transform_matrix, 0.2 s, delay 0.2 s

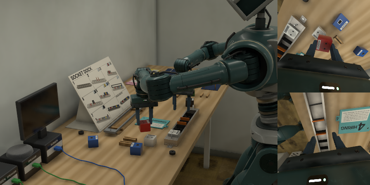R 366 -96 96, 0 0 -100, 100 8 0, 55. L 464 146 109, 0 0 -100, 85 53 0, 43. Base. Camera -93 1558 757, 36 -88 -32, -93 -37 -2
right matrix: -0.076 0.997 -0.002 0.366 0.997 0.076 0.002 -0.096 0.002 -0.002 -1.000 0.096; gripper: 0.055
left matrix: -0.531 0.848 0.001 0.464 0.848 0.531 0.002 0.146 0.001 0.001 -1.000 0.109; gripper: 0.043
base: 0.000 0.000 0.000

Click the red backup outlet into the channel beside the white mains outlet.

right matrix: -0.126 0.992 -0.011 0.375 0.992 0.126 -0.009 -0.202 -0.008 -0.012 -1.000 0.097
left matrix: -0.212 0.977 -0.002 0.395 0.977 0.212 0.000 0.069 0.000 -0.002 -1.000 0.111; gripper: 0.033
